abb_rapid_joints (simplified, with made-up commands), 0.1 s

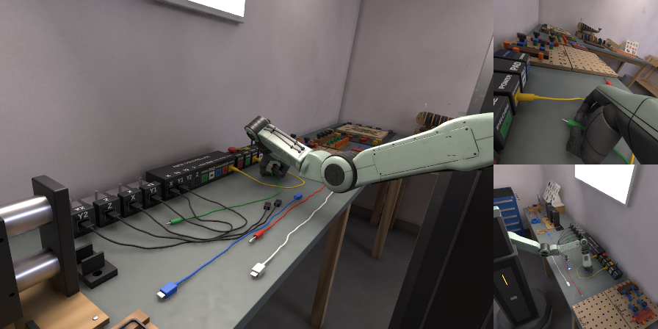R joints 104 51 52 -40 -97 105, -235 -670 -3, -13 -25 -96, -86 51 -1, 0, tips 23 42 128, 25 68 129, 8 53 78, -13 50 70. Torso joints 468. Base. Camera 753 -140 425, -79 -52 -33, -57 81 9
MoveAbsJ [104.4,50.9,51.6,-39.6,-96.8,105.0], v10, fine, tool0;
g_MoveTo 0.0;
Set_thumb [22.6,42.4,127.6];
Set_index [24.8,68.3,129.5];
Set_middle [7.9,52.5,77.8];
Set_ring [-13.3,49.5,69.8];
Set_torso [468.0];
Set_base [0.0,0.0,0.0];

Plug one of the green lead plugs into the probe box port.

MoveAbsJ [104.4,50.8,51.9,-39.5,-97.0,104.8], v20, fine, tool0;
Set_thumb [23.7,50.9,124.3];
Set_index [26.7,60.4,126.1];
Set_middle [7.9,53.5,75.8];
Set_ring [-13.3,50.3,67.8];
